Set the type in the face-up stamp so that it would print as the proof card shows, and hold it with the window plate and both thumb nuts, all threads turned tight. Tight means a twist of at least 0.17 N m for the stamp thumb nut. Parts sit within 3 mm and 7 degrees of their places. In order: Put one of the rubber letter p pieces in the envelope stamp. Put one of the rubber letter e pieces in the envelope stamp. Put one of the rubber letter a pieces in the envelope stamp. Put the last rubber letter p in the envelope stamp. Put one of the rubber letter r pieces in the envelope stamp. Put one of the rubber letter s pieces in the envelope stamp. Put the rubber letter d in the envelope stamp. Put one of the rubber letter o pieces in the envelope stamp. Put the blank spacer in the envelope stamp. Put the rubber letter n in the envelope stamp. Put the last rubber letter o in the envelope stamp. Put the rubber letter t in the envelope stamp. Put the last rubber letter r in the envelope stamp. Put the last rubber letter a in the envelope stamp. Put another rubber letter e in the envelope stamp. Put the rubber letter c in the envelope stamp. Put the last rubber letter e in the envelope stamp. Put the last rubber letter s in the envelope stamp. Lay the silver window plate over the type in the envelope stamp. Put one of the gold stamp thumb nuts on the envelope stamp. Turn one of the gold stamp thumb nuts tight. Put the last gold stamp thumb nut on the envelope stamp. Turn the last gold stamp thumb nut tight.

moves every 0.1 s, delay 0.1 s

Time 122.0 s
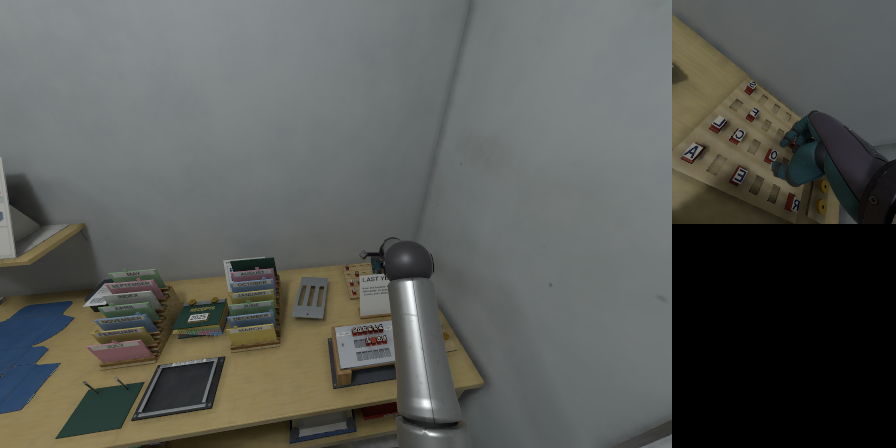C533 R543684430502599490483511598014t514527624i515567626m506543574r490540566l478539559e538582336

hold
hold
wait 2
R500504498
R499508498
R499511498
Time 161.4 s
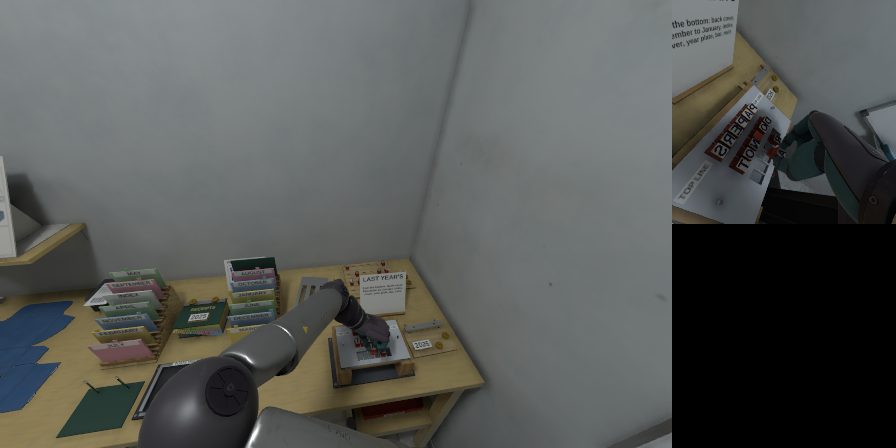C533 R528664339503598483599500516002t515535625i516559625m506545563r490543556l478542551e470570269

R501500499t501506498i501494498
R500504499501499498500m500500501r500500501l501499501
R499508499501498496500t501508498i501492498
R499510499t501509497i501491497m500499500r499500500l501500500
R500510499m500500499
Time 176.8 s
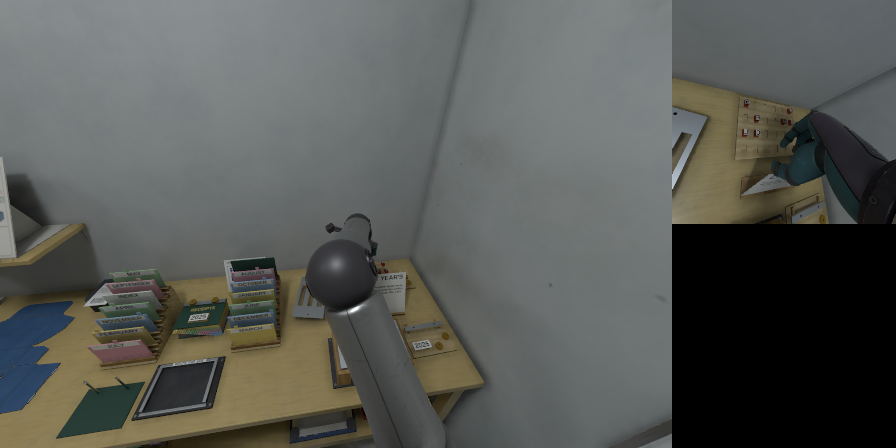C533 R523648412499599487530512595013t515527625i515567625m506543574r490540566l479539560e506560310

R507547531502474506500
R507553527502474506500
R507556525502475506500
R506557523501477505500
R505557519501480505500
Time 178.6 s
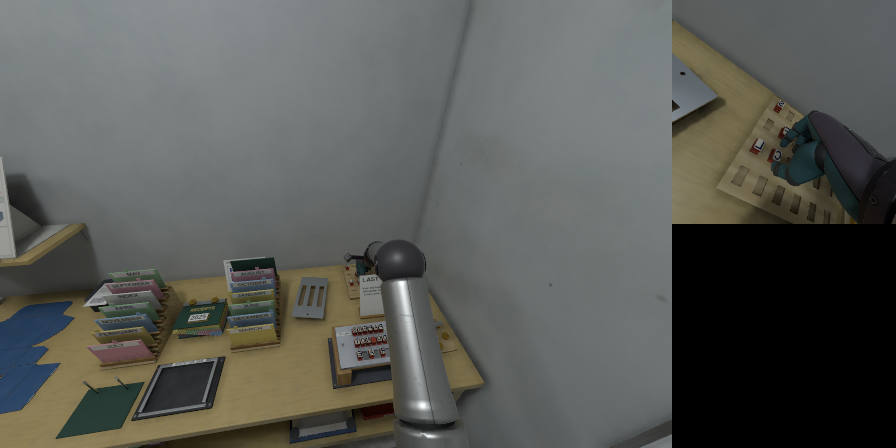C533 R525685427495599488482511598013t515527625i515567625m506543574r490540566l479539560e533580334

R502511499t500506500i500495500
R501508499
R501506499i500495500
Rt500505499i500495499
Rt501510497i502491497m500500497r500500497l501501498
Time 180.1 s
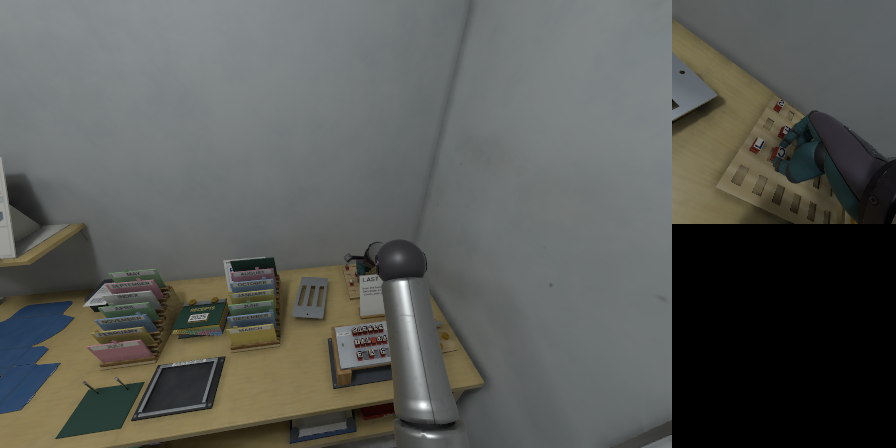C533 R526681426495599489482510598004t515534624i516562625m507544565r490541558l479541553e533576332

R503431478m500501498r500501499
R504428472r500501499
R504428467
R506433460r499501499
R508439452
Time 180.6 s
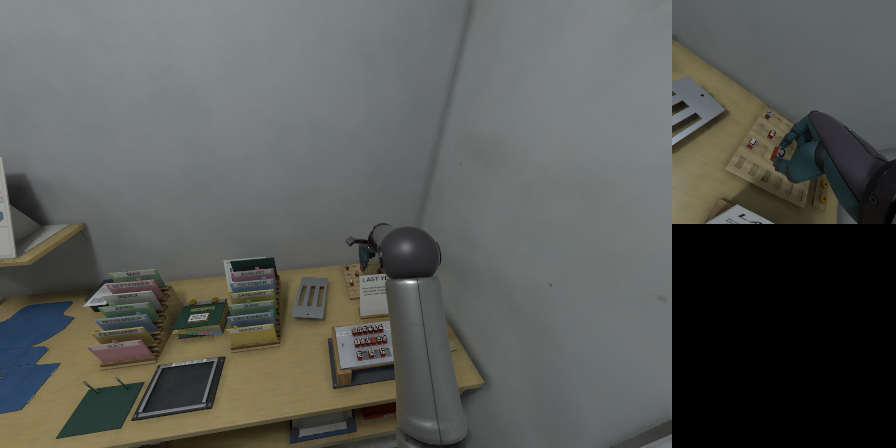C533 R527655418495599489482510598005t515534624i516562625m507545563r490542557l478542551e532559316

R509450443
R510460435
R511474428499501500500
R511486425
R512500423
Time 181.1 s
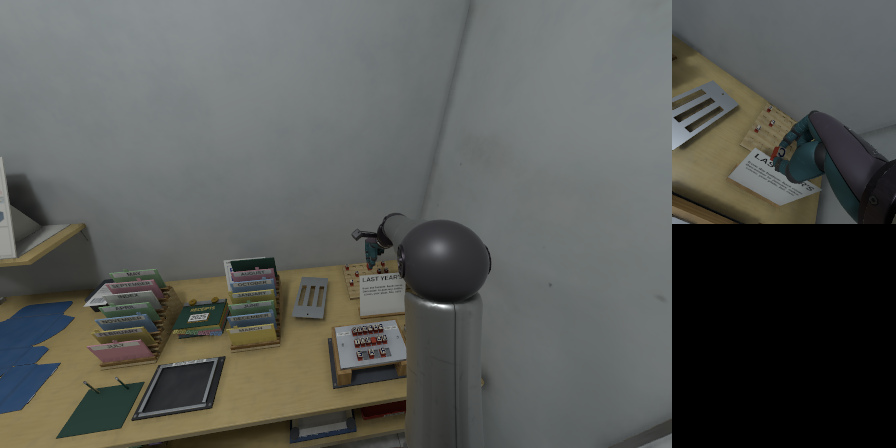C533 R531638395495599489483510598005t515534624i516562625m507545563r490542556l478542551e534544293

R512511424
R512521425
R511528427
R511534430500501500500
R511539432
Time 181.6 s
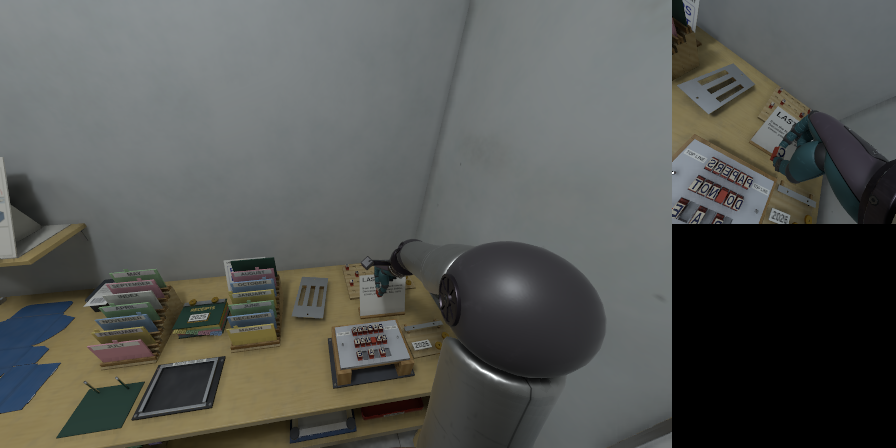C533 R536644367495599489483510598005t515534624i516562625m507545563r490542556l478542551e538538274

R511542434
R510543437
R508540451
R506536467
R504525483
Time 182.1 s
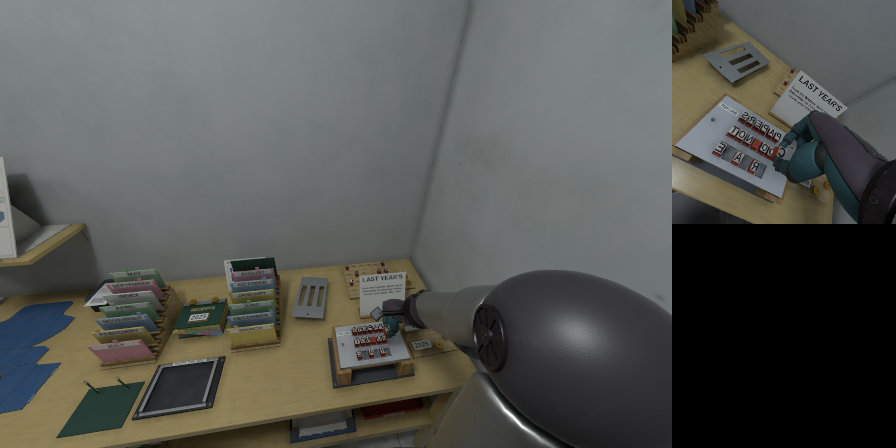C533 R539659344494599489484510598005t515534624i516562625m507545563r490542556l478542551e540537270

R502515492
R501506497
hold
hold
hold
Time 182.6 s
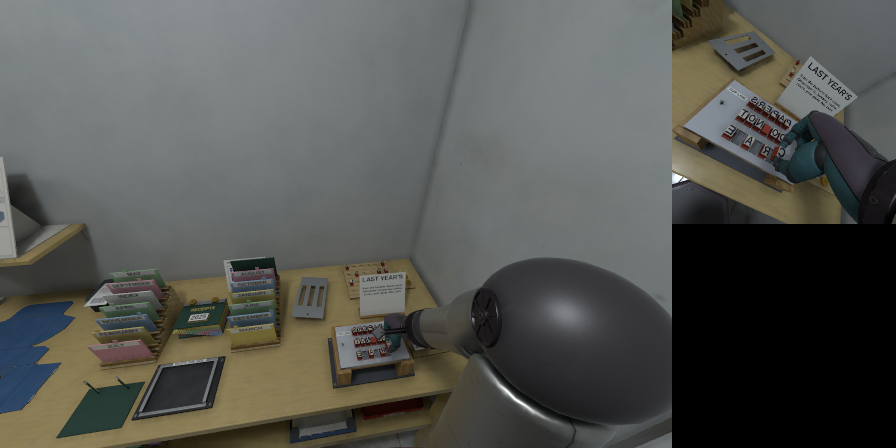C533 R540665341495599489484510598005t515534624i516562625m507545563r490542556l478542551e541538272

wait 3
R500500500
hold
hold
Rt503512497i502487496r500501499
hold
hold
Rt501511496i502488496
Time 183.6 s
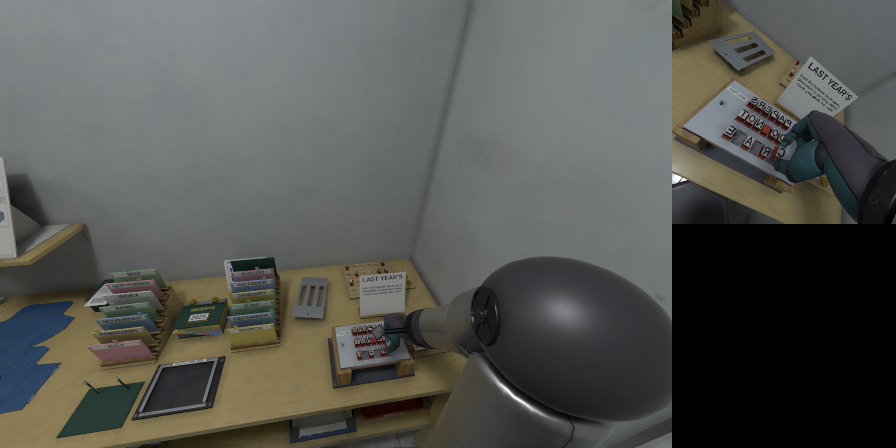C533 R540665342495599489484510598005t517533624i516561625m507545563r490543556l478542551e541538273

R500500499t500509497i501491497
R499503499503500501500t500507498i501492498
R500507498506501500500t500508498i501491497
R502510497506502500500t500510497i501489496
R503510497504502499500i501490497
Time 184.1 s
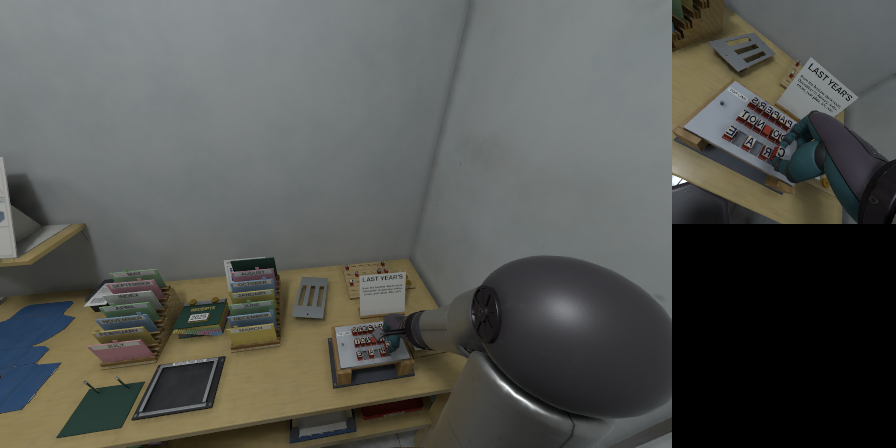C533 R540666342494600492485507599005t516533624i516561625m507545563r490543556l478542551e542538274

R503510498t501511497i502489497
R501508499t501512496i502488496
R500508499t501512497
R500507499t501511497i501489496
R501506499t501510497
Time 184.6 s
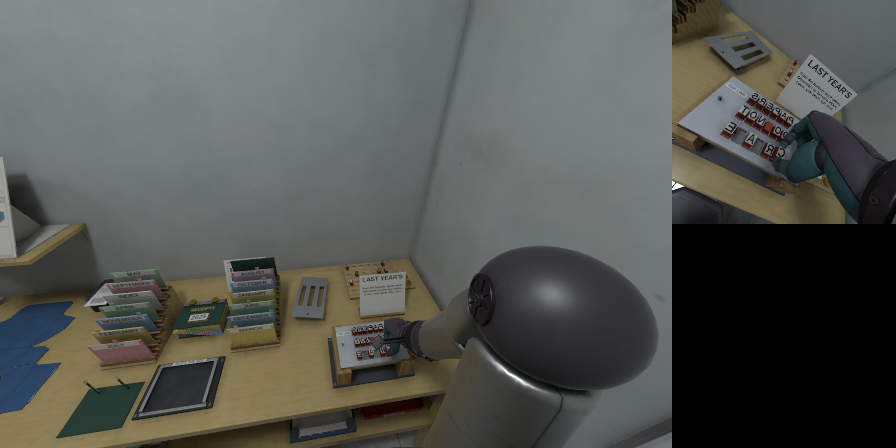C533 R540669341495600495486505599005t516533624i516561625m507545563r490543556l478542551e543539278

R501505500i502490497
hold
R500502499
R500501499
hold
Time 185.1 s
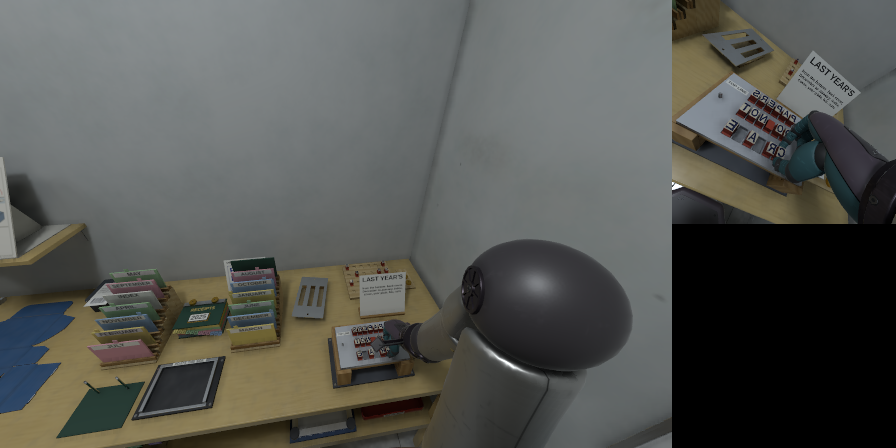C533 R540671341495600495486505599005t516533624i516561625m507545563r490543556l478542551e543539280

hold
hold
Rt501509498i501490497
Rt500504499i500495499
Rt500499500i500501500
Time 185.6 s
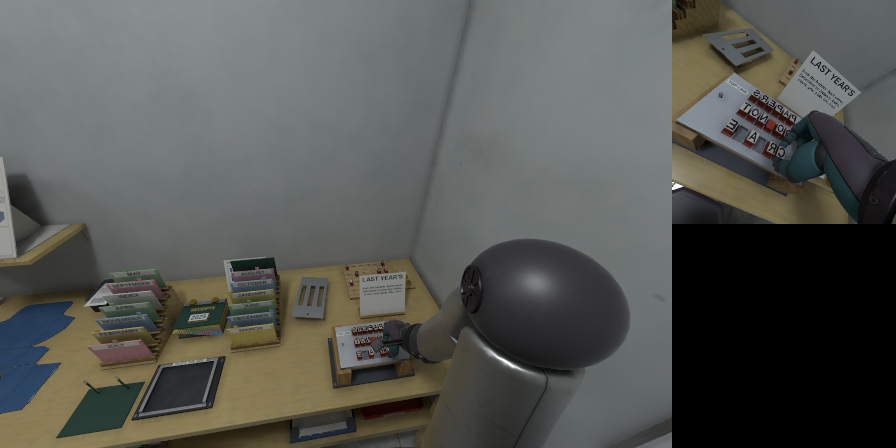C533 R540671341495600495486505599005t516533624i516562625m507545563r490543556l478542551e543539280

Rt500497500i500503500
hold
hold
hold
R500491500i500502500
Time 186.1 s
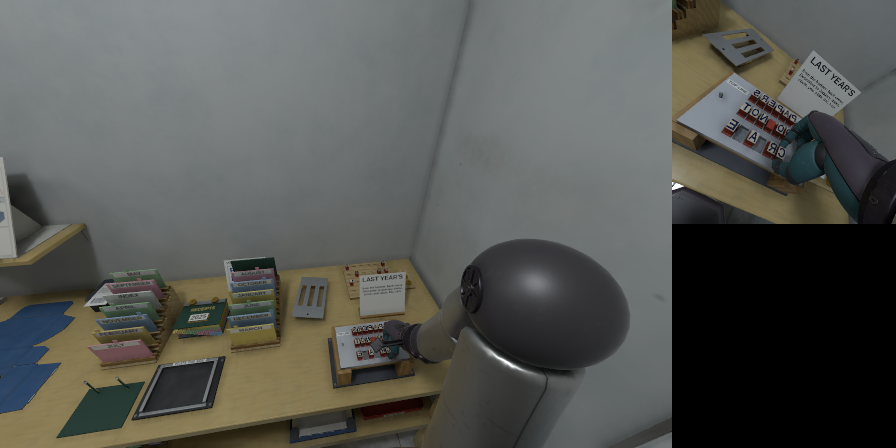C533 R540671341495600495486505599009t515530624i516564625m507545563r490543556l478542551e543539280

R500479501
R502468507t500499500i500501500m500500501r500499501l500500501
R504463517t500498500m500499505r500498504
R506462527501500499500t500497500i500501500m500499506l501498505
R507462541m500500506r500499507l500499503e491499494
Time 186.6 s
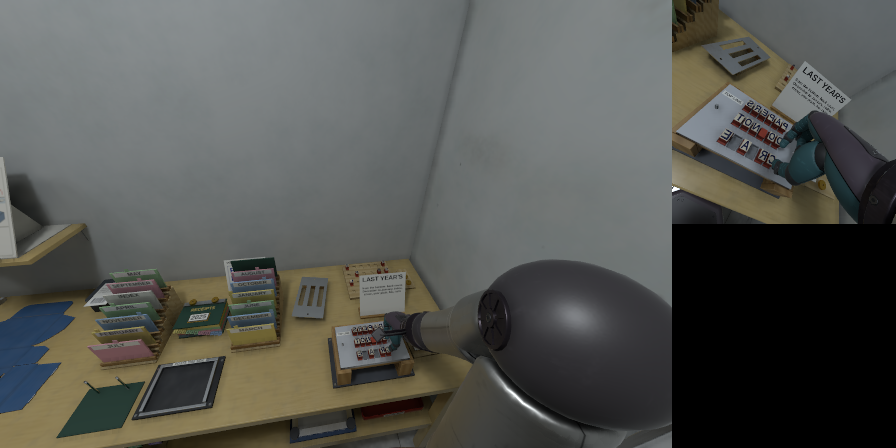C533 R541661346495600495486504599011t515528624i516566625m507544567r490541559l478541553e541537270

R509463552501500499500m500500502l501497504
R509465561501500498500m500500502r500500504l501498503
R511469567501500498500i499500500m499500502r500500502l501499503
R511475570502500497500r500500502
R511479572502500497500m500500502
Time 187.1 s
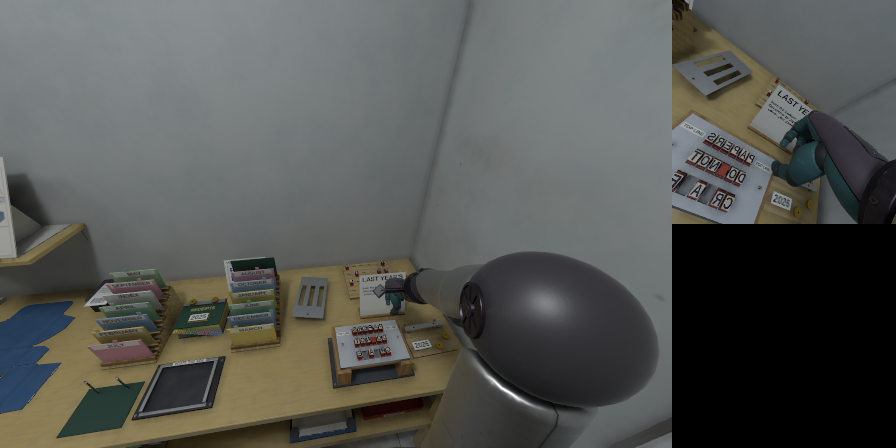C533 R544648368497600496485503599013t515527624i515567625m506544571r490541565l479539558e539539277

R511484573503499497500m500500502l500500501
R511487573503499497500m500500502
R512492573504499496500m500500502
R512497574504499496500m500500502
R511504573504499496500
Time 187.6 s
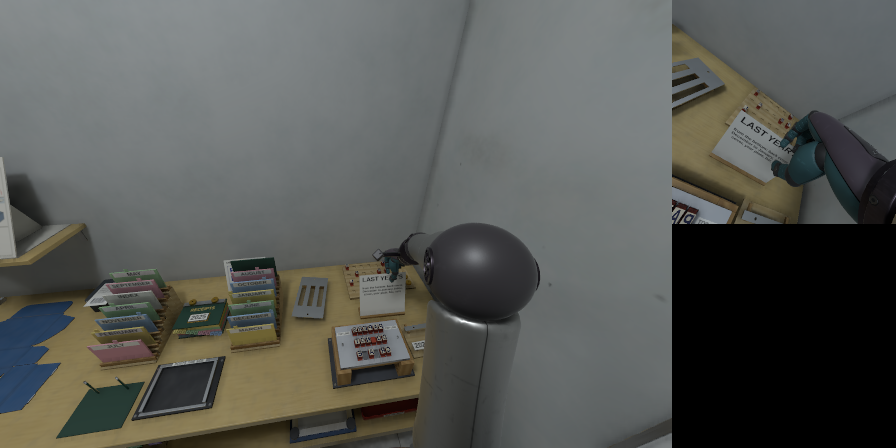C533 R547644397501600500484501599013t515527624i515567625m506543573r490541566l479538559e538545297

R511511573e498535558
R511518571503499497500
R511525569503499497500
R511532566503499497500
R511538563503500497500
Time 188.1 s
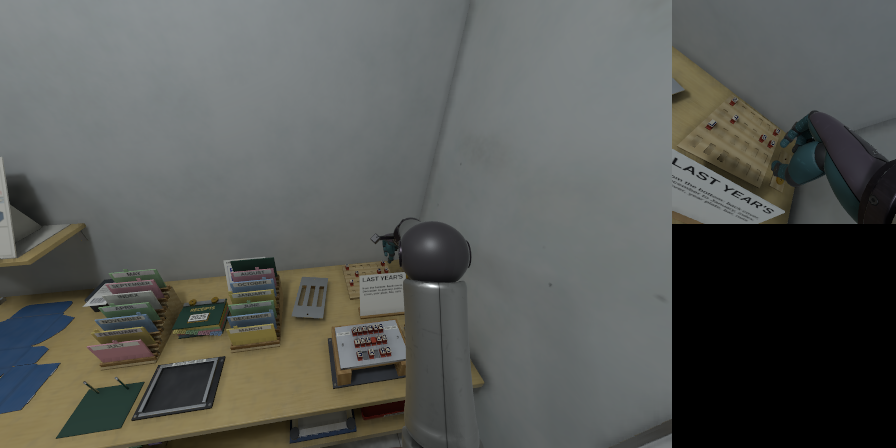C533 R551650424506600503483498599013t515527624i515567625m506543574r490541566l479538559e538560319

R511543561503500498500
R511546559503500498500
R511548558
R510548555503500498500
R508549546
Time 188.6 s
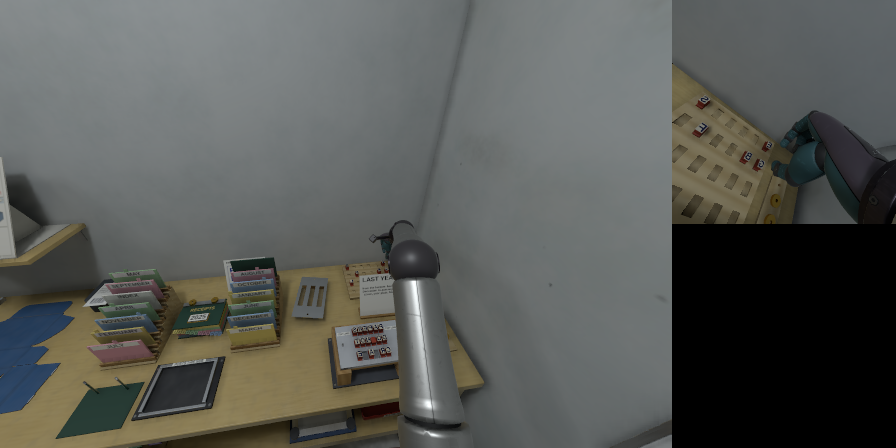C533 R555668448508600505483497598013t515527624i515567625m506543574r490541566l479538559e541586337

R506548535
R504543521
R503536511
R502524504
R501513501
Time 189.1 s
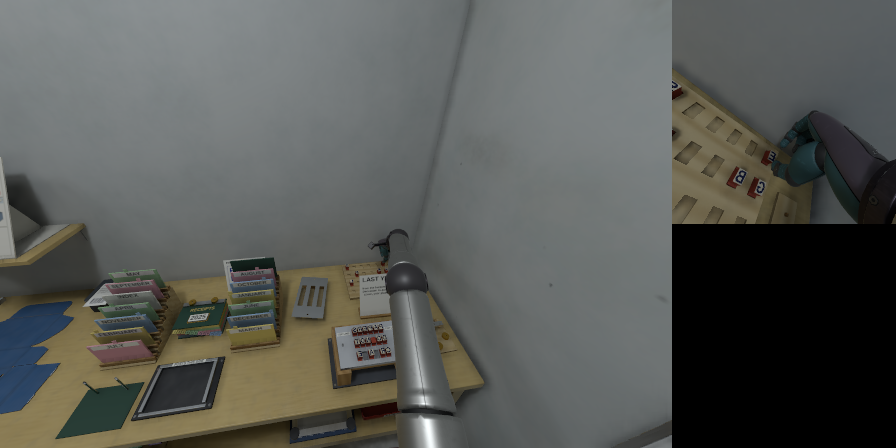C533 R556684457509599506483495598013t515527624i515567625m506543574r490541566l479538559e543606344

hold
hold
hold
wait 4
R500498498
hold
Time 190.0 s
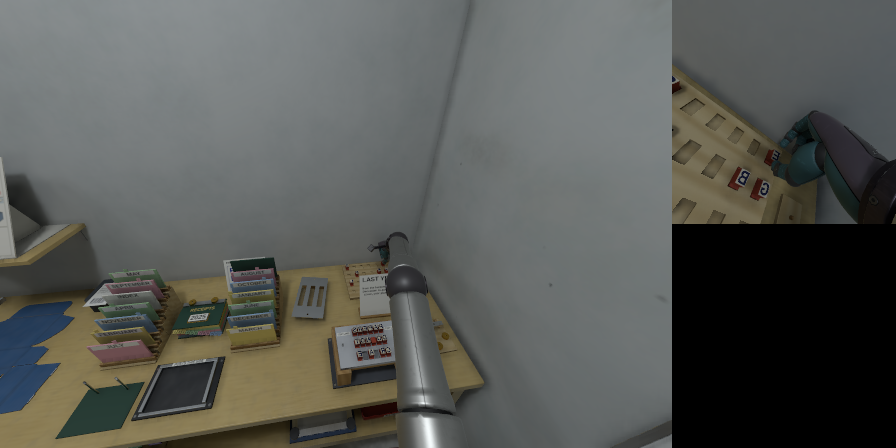C533 R556685458509599507483495598013t515527624i515567625m506543574r490541566l479538559e544608345

hold
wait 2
R500504499
R501509499
R501512499500501500500
R501511499t500504500i500496500
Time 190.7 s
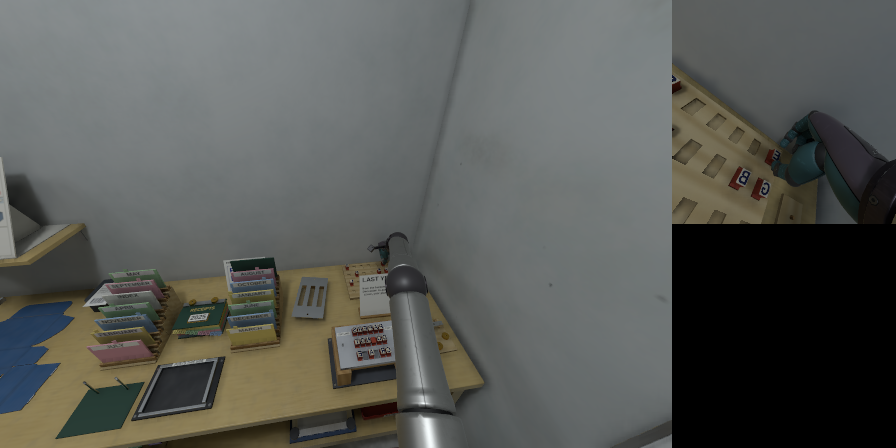C533 R556686458509599507483495598013t515527624i515567625m506543574r490541566l479538559e544609345

R501508499
R500506498t500504500i501496500
Ri500498500
Rt500506498i501494498m500500498r500500499l500501499
Rt501511497i502488497m500500497r500500497l501501498
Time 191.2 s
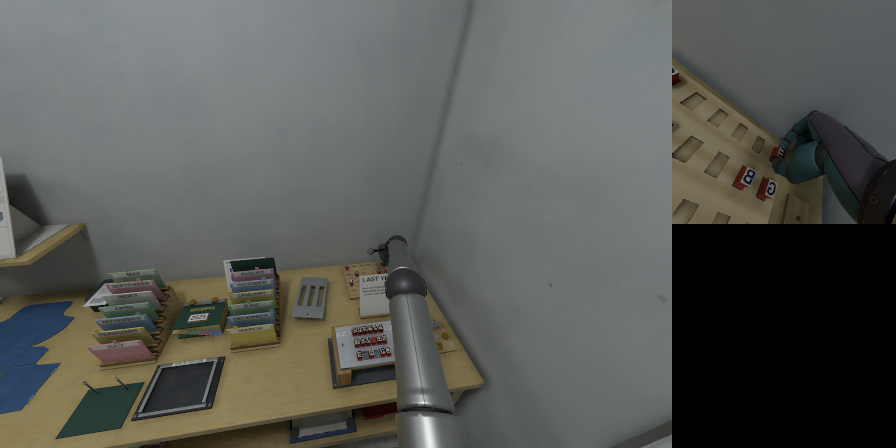C533 R556689457509599507484495599007t515531624i515563625m506543574r490541566l479539559e544610345

R500499499t501513496i502487496m500500497l501501497
Rm500500497r500500497
Rt501513496m500500497r500500497l501500498
R500497499i502488496m500500497l500500498
R500486499m500500497r500500497l500500498
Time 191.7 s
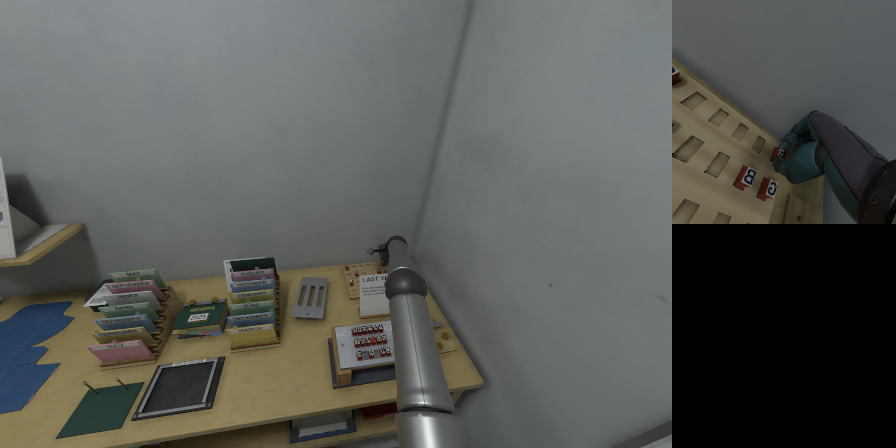C533 R556689457509599507484495599004t515533624i516561625m507544569r490541562l479540555e544610345

R500473498
R498459492m500500497r500501497l500501498
R496450484
R492446470m500500497r500501498l500501498e484434480
R488445458e482425471
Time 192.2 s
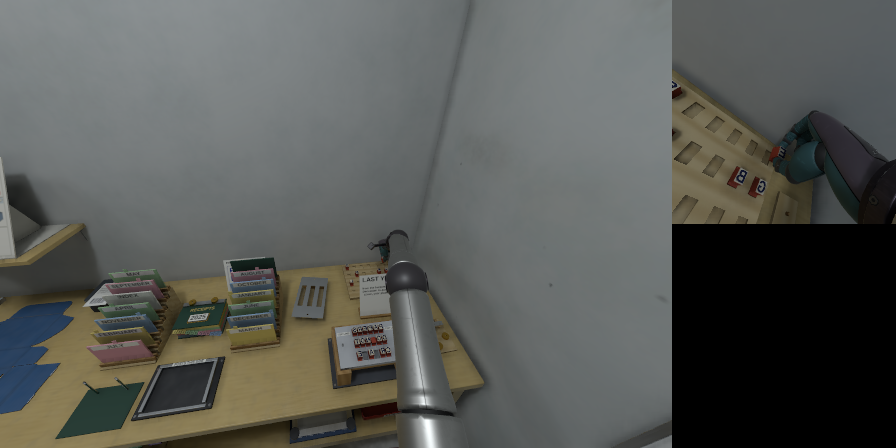C533 R556678455509599507484495599004t515533624i516561625m507544565r490541558l478541553e542596342

R485446450m500501498r500501498l500501499
R484447445
R484449443
R484452440
R483456438
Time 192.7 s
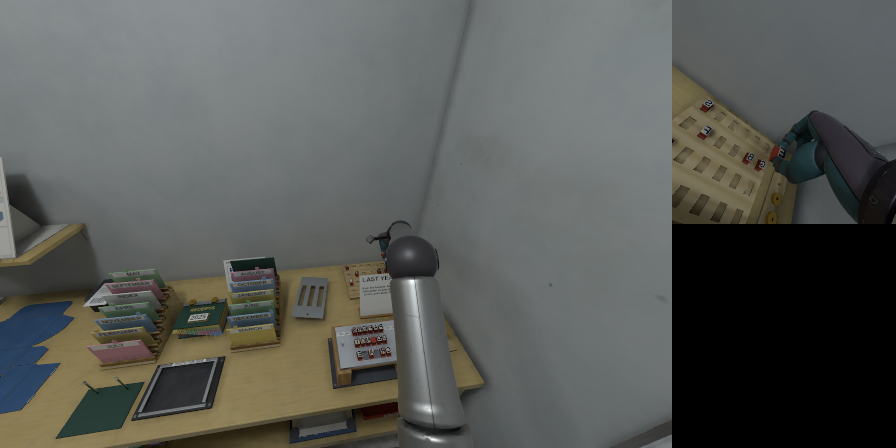C533 R551657437509599507484494598005t515533624i516561625m507545563r490542556l478542551e536568326

R482461435
R483468432
R483475429
R484482427
R483489425
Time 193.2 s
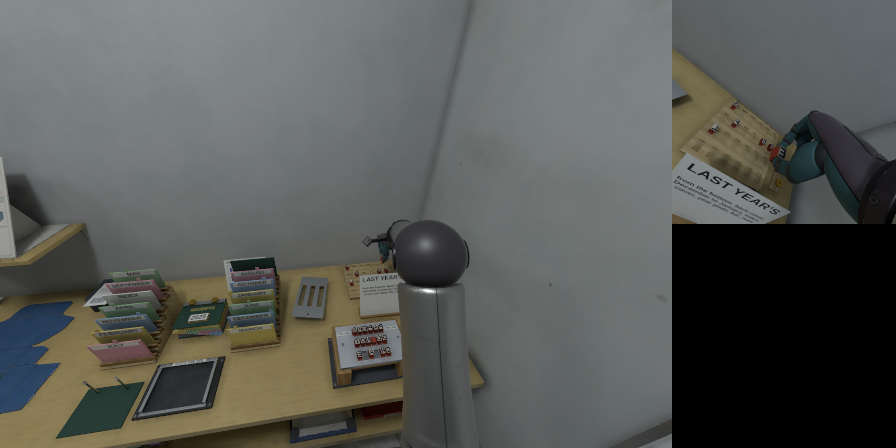C533 R544644412509599507484494598005t515533624i516561625m507545563r490542556l478542551e533549303

R484495424
R484501424
R485506424499501500500
R485511425
R486516426
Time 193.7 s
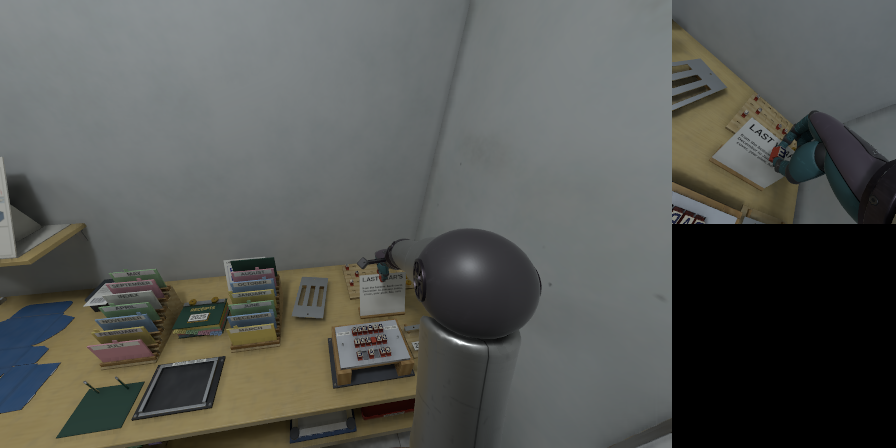C533 R538643383509599507484494599005t515533624i516561625m507545563r490542556l478542551e534539280

R486521428
R488524431t502513496r499501500
R488527435
R491524446
R494520460e509499485
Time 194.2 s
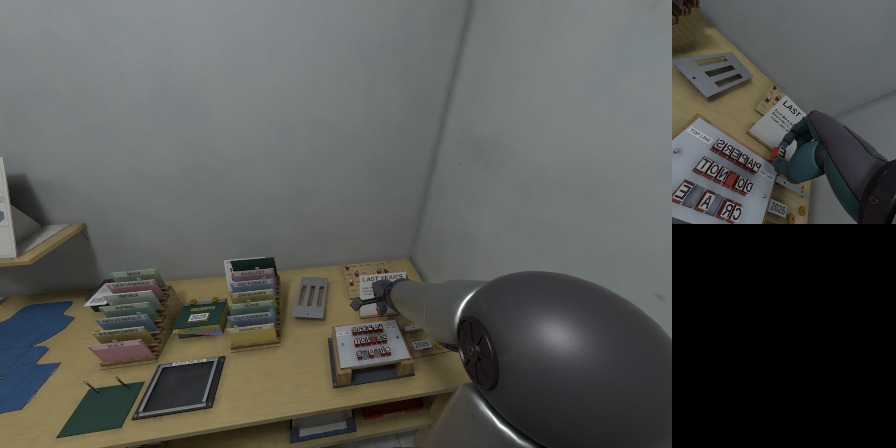C533 R533651357510599507484495599005t516533624i516561625m507545563r490543556l478542551e537537265

R496515472e508499491
R498512478
R497512478
R496511479
R496511480
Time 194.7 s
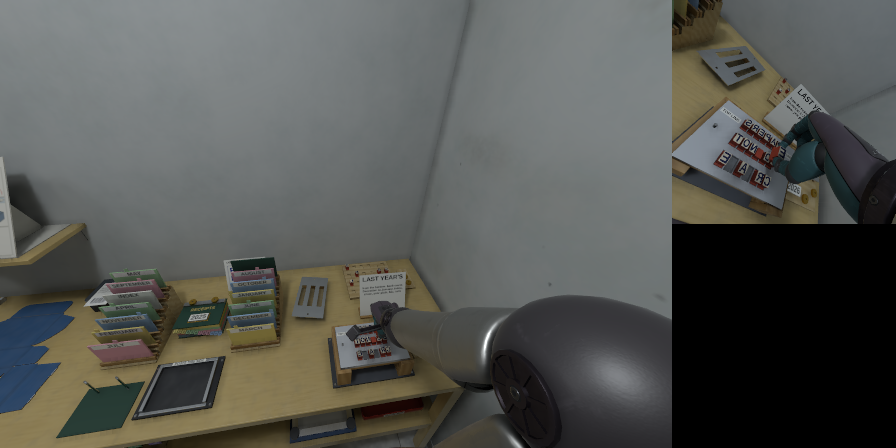C533 R532657346510599506485495599005t516533624i516561625m507545563r489543556l478542551e539537262

R497516483
R498521485
R499519490
hold
hold
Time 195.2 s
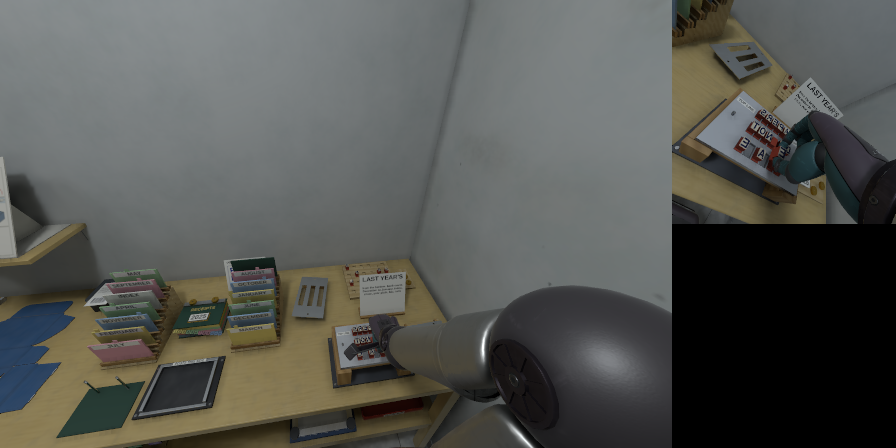C533 R531663340510599506484495599005t516533624i516561625m507545563r489543556l478542551e540537267

hold
R501500499
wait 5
R501500501
R501501501
hold
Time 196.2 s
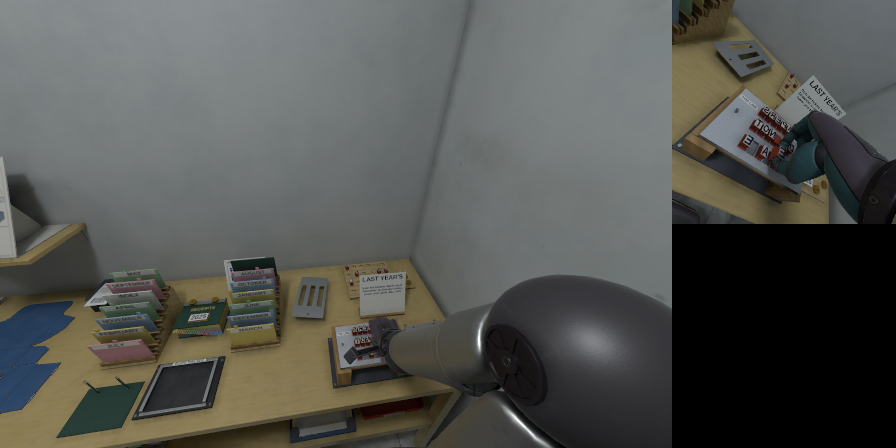C533 R531664340509599506484495599005t516533624i516561625m507545563r489543556l478542551e540537268

hold
hold
R501505500501501500500
R502509500
R502512500501501500500
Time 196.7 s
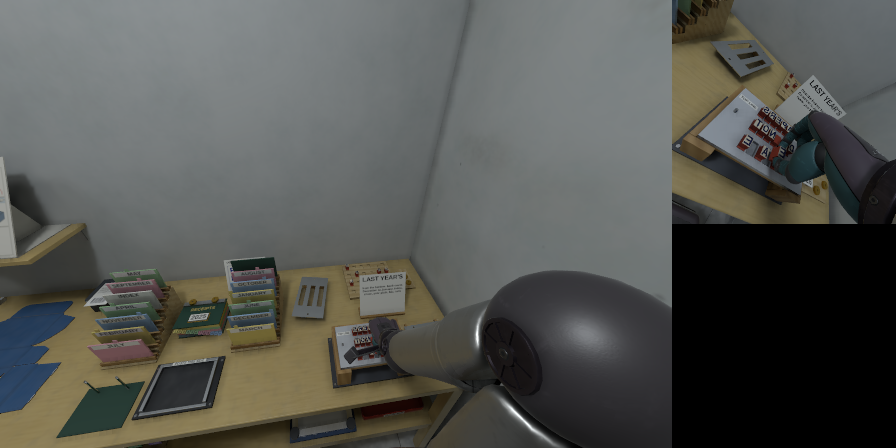C533 R531666340510599507485495599005t516533624i516561625m507545563r489543556l478542551e541537270

R502512500
R501510499
R501509499
R501507499
R501506500t503513496i501488496
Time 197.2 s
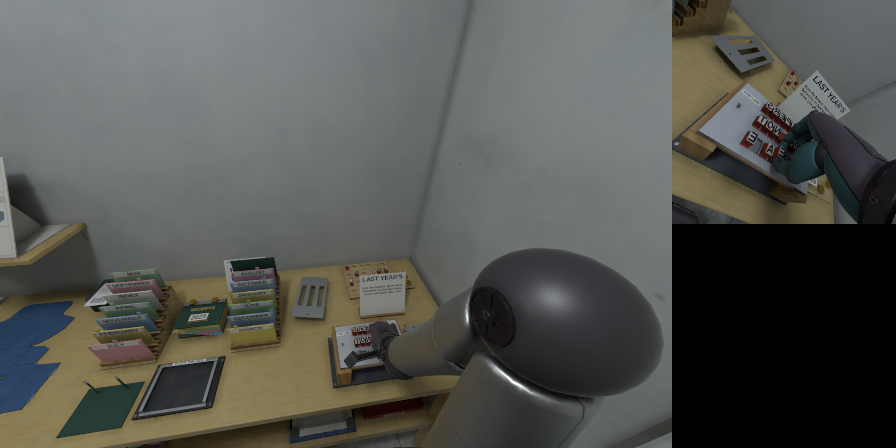C533 R531670340510599507486494599005t516533624i516561625m507545563r489543556l478542551e542539277

R501506500
R500505500
R500504500
hold
hold
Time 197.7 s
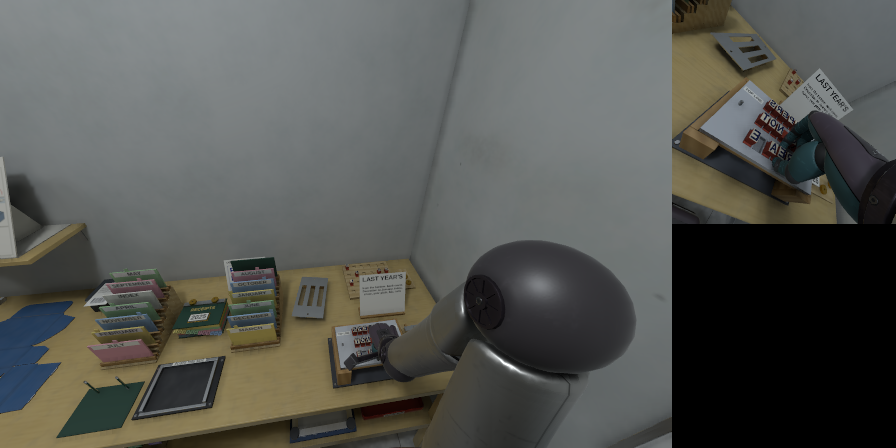C533 R531671340510599507485494599005t516533624i516560625m507545563r489543556l478542551e543539280

hold
Rt501510497i501491497
Rt500503499i500497499
Rt500499500i500501500
R501501500t500497500i500503500
Rt501497500i500503500
hold
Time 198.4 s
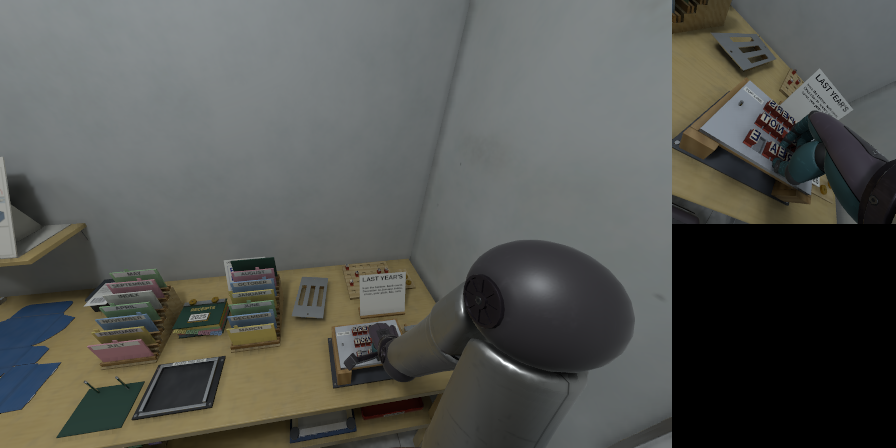C533 R531671340510599507485494599008t516531624i516563625m507545563r489543556l478542551e543539280

R501499499
R500489499t500497501
R500476501
R499463512m500499503r500499502l500499501
R498458522500500501500t499499500i499501500m500500506r500500504l500500503
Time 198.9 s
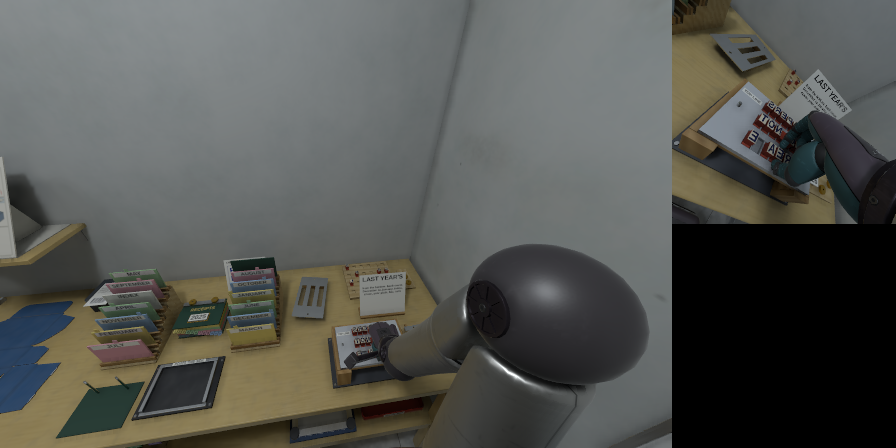C533 R531668340510599507486494599012t516528624i515564625m507545563r489543556l478542551e541538271

R497464526i500502500m500497505r500498506l500499504
R496474524m500500506r500499503
R497483520m500500505r500500502l501498504
R497487518499500501500r500500502
R498489517l501499503
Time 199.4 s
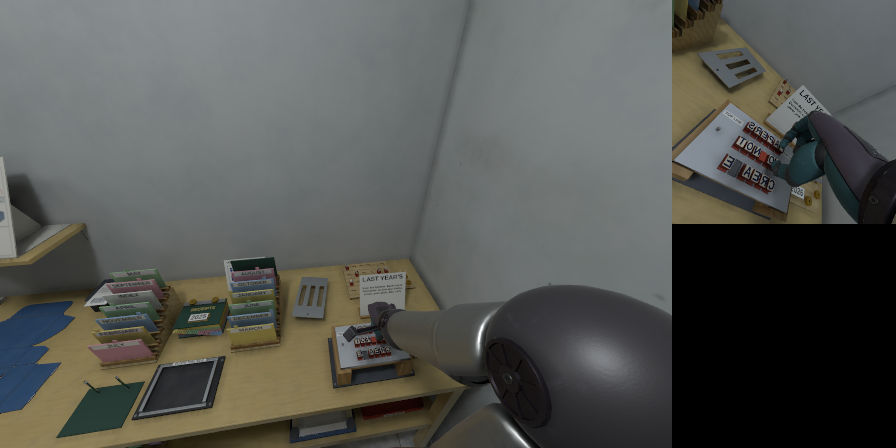C533 R530657349509599507485494599013t516527624i515567625m507543572r490541562l478540557e538537265

R498490517499500501500m499500502r500500502e489500505
R498490517r500500502l501500502e485500505
R496486526499500501500e479501510
R495481540499500502500r500499501e474504519
R493477555499499503500r500499501e470506529
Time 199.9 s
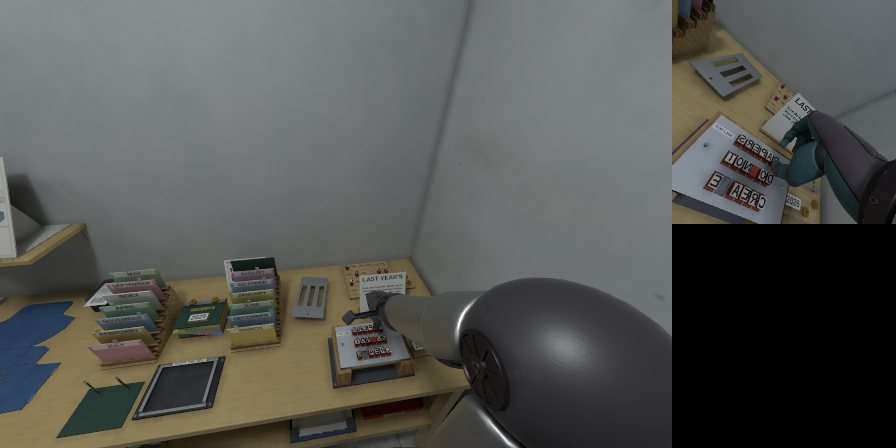C533 R529653357507600506485495599013t516527624i516567625m506543574r490541565l479539560e533537268

R492478565499499504500
R491480570499499504500
R491484572499499505500
R491488572499500505500
R490493572498499505500
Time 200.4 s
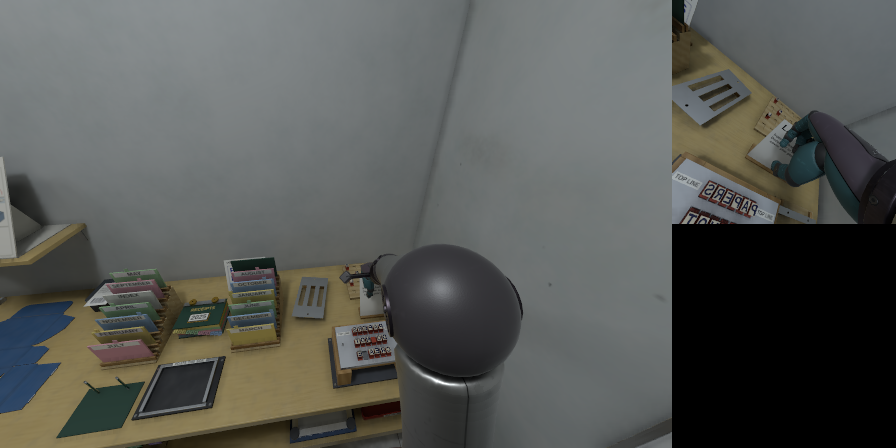C533 R525645382502600503484497599013t515527624i516567625m506543574r490540566l479539560e522542285

R490498572498499505500e481530559
R490505572499499505500
R490513570499500505500
R490521568499500504500
R491528566499500504500
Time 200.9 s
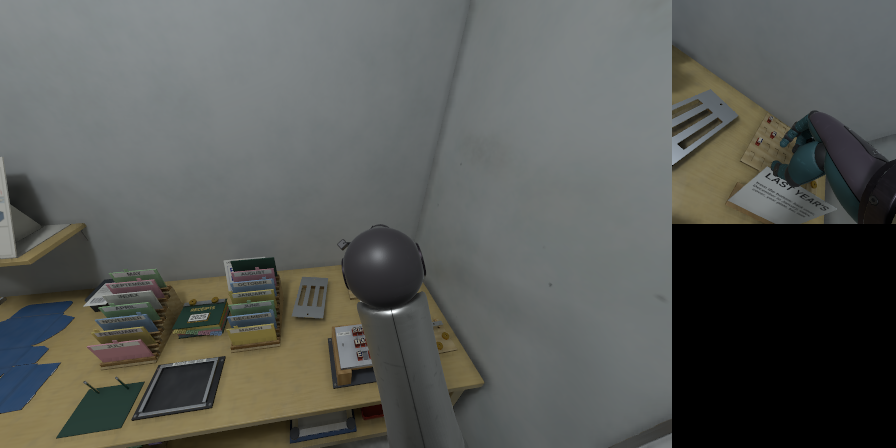C533 R520646409496600500484499599013t515527624i516567625m506543574r490540566l479539560e515555308

R491535563
R492541560500499503500
R492545557e502561551
R492548555500500503500e504566548
R492549553e506571545
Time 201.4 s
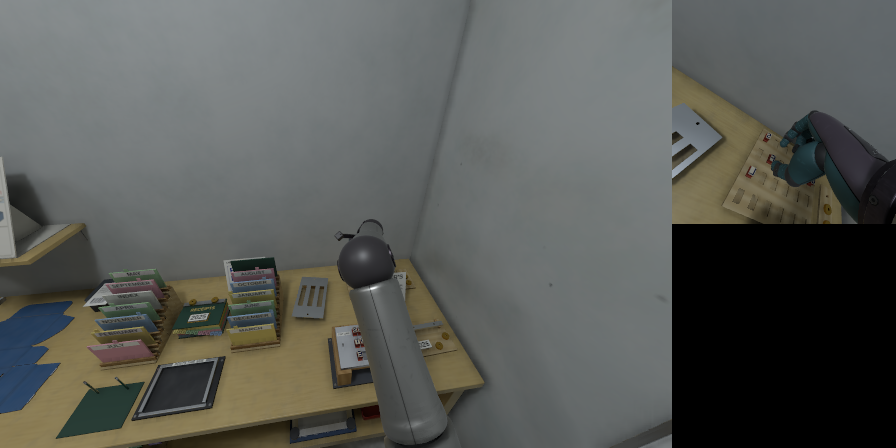C533 R516660433493600498483500599013t515527624i516567625m506543574r490540566l479539560e515577329

R493550547500500502500e509572539
R495549537e511566532
R497546525501500502500e510555523
R499539514
R500529506501500501500
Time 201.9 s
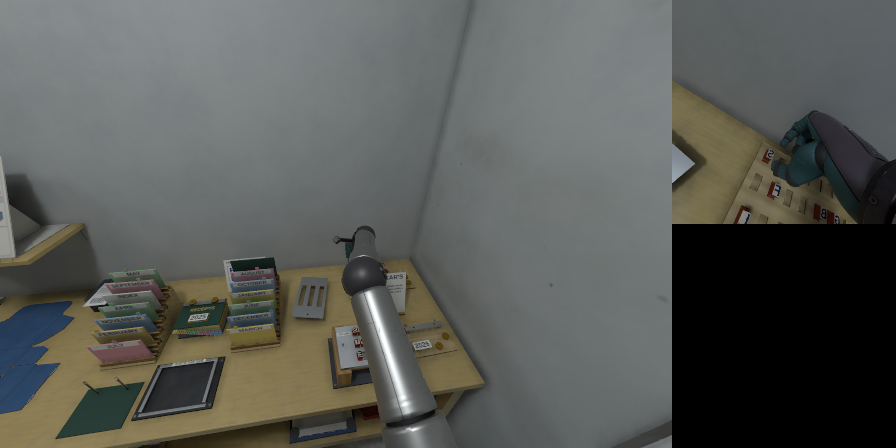C533 R513679449490599497483501598013t515527624i516567625m506543574r490540566l479539560e518600340

hold
hold
hold
R501500499
hold
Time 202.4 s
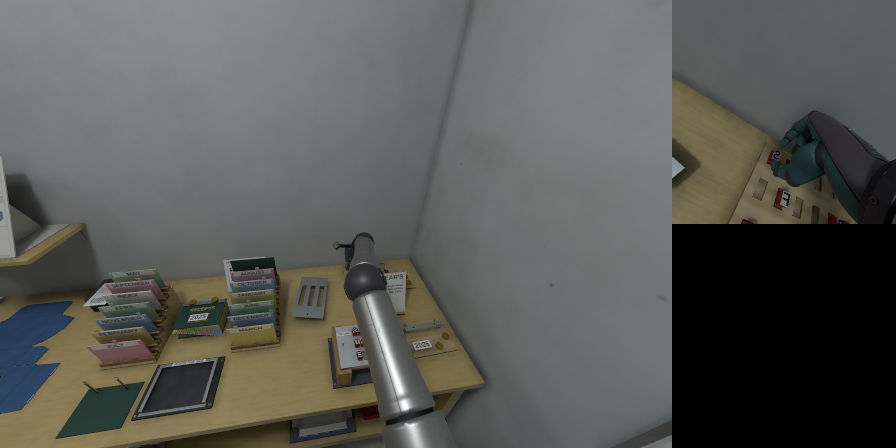C533 R512685450490599498483500598013t515527624i516567625m506543574r490540566l479539560e518603341

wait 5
R501498498
hold
hold
hold
hold
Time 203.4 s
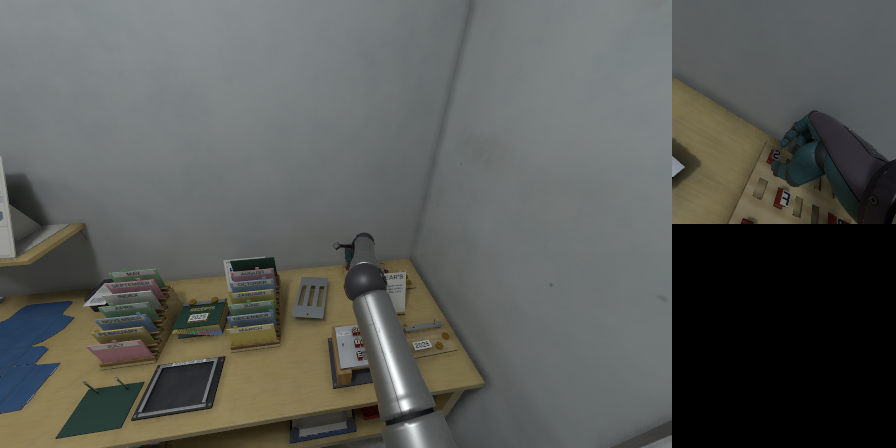C533 R513685450490599498483500598013t515527624i516567625m506543574r490540566l479539560e518603341

R500504499
R500508500500501500500
R500512500
R500511500t500504500i500497500
R501509499
Rt500504500i500497500
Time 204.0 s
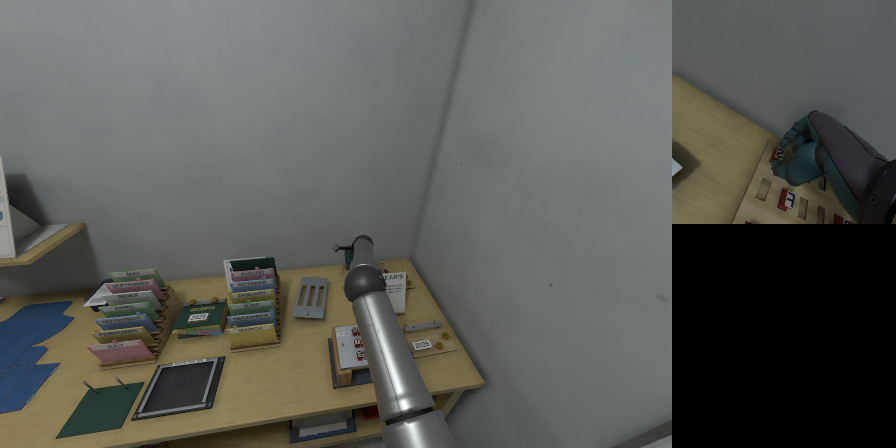C533 R512689450490599498483500599009t516530624i516565625m506543574r490540566l479539560e518605342

R501502499t500503500i500496500
Ri500498500
Rt500506498i500494498m500500498r500500498l500500498
Rt500511497i501490497m500500497r500500497l500500497
Rt501513496i502489496l501500497
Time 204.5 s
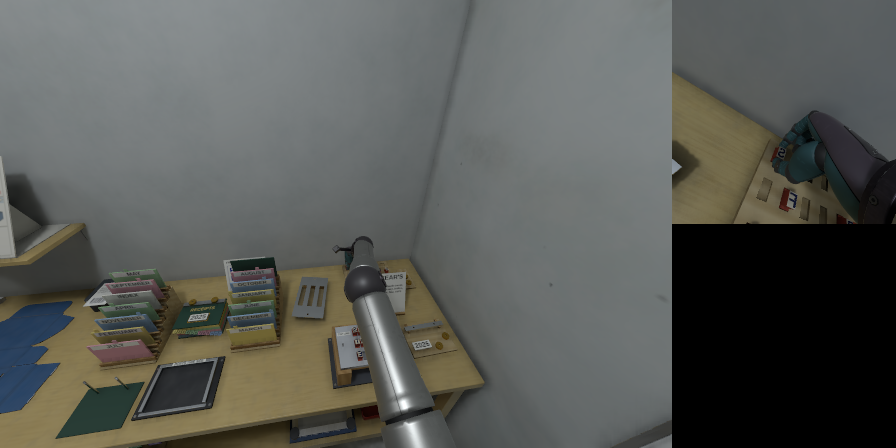C533 R512689450490599498483500599005t515532624i516561625m506543572r490540564l479539558e518606342

Rt501513496i502489496m500500497r500500497l501501497
R501497499i502489496m500500497r500500497
R501486499m500500497l500500498
R500473497m500500497r500500497l500500498
R500459489
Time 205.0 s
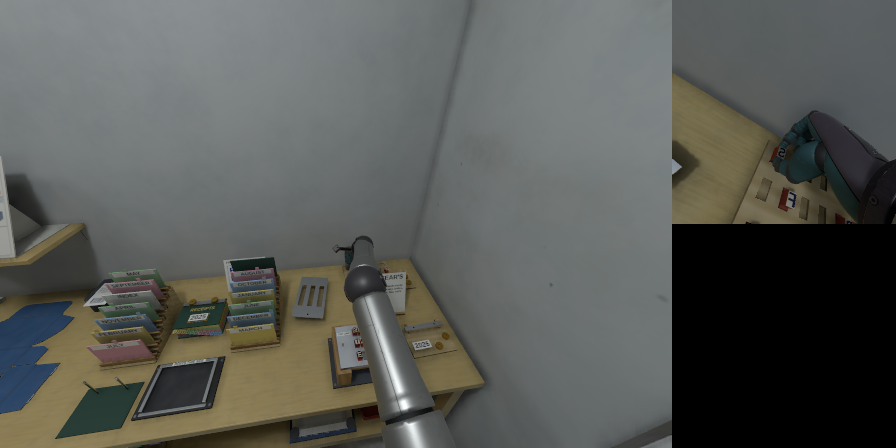C533 R512687450490599498483500599004t515533624i516561624m506544568r490540560l479540555e518604341

R499452477m500500497r500501497l500501498
R498452460
R498456445m500500497r500501498l500501498e486429463
R497461434
R498465429
